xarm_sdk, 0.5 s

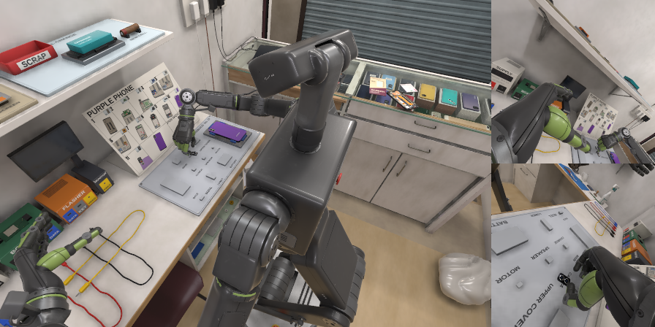R 512 -124 20, -2 3 -100, -28 96 3, 15, tips 17 25 106, 17 66 107, 6 44 74, -10 40 66, -21 39 59. L 385 375 309, 29 -94 -17, -95 -28 -11, 96, tips 15 12 123, 21 -106 124, 4 -106 125, -13 -107 122, -28 -104 102. Base. Camera -57 413 773, 33 -58 -75, -88 -48 -1
right.set_servo_cartesian([511.7, -124.1, 20.1, 178.3, -0.5, -163.9])
right.set_gripper_position(134)
right.move_thumb(17.2, 24.7, 106.2)
right.move_index(17.4, 65.8, 107.2)
right.move_middle(6.0, 43.7, 73.8)
right.move_ring(-10.0, 40.1, 65.8)
right.move_little(-21.2, 39.4, 59.2)
left.set_servo_cartesian([385.4, 374.9, 309.0, -148.4, -78.2, -104.7])
left.set_gripper_position(850)
left.move_thumb(15.0, 12.0, 123.1)
left.move_index(21.1, -105.7, 124.2)
left.move_middle(4.0, -106.2, 125.3)
left.move_ring(-12.6, -106.9, 121.5)
left.move_little(-28.2, -104.4, 102.2)
base.move(0.0, 0.0, 0.0)

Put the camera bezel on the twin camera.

right.set_servo_cartesian([506.2, -126.3, 10.0, 178.7, -0.3, -166.0])
right.set_gripper_position(121)
right.move_thumb(17.0, 26.6, 106.8)
right.move_index(17.6, 67.1, 108.1)
right.move_middle(6.5, 43.7, 74.2)
right.move_ring(-9.9, 40.0, 66.0)
right.move_little(-21.4, 39.1, 59.7)
left.set_servo_cartesian([385.8, 375.4, 308.7, -148.2, -78.1, -104.9])
left.move_thumb(15.0, 11.9, 123.1)
